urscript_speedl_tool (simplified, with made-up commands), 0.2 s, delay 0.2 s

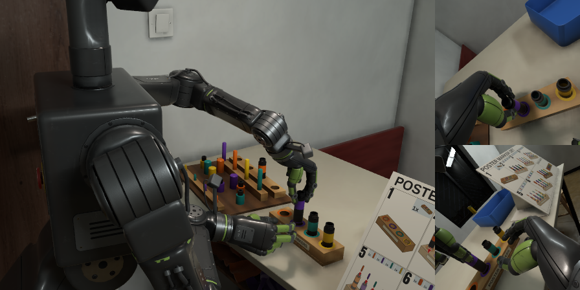R 159 556 938, 67 28 69, 72 -1 -70, 32, tips 15 23 124, 23 70 126, 6 71 125, -10 40 66, -21 39 60. L 217 535 1040, 0 100 -2, -81 -1 -59, 16, tips 15 -30 124, 24 -61 126, 7 -61 125, -10 -43 56, -22 -42 51. Base. Camera 1405, 1 36 93, 100 -2 0

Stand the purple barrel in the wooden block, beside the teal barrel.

right: speedl(in_tool([0.000, 0.000, 0.000, 0.00, 0.00, 0.00]), a=5)
right: rq_move(169)
right: set_thumb([0.000, 0.000, 0.000])
right: set_index([0.000, 0.000, 0.000])
right: set_middle([0.000, 0.000, 0.000])
right: set_ring([0.000, 0.000, 0.000])
right: set_little([0.000, 0.000, 0.000])
left: speedl(in_tool([0.000, 0.001, 0.036, 0.01, 0.01, 0.00]), a=5)
left: rq_move(250)
left: set_thumb([0.000, 0.000, 0.000])
left: set_index([0.000, 0.000, 0.000])
left: set_middle([0.000, 0.000, 0.000])
left: set_ring([0.000, 0.000, 0.000])
left: set_little([0.000, 0.000, 0.000])
set_base([0.000, 0.000, 0.00])
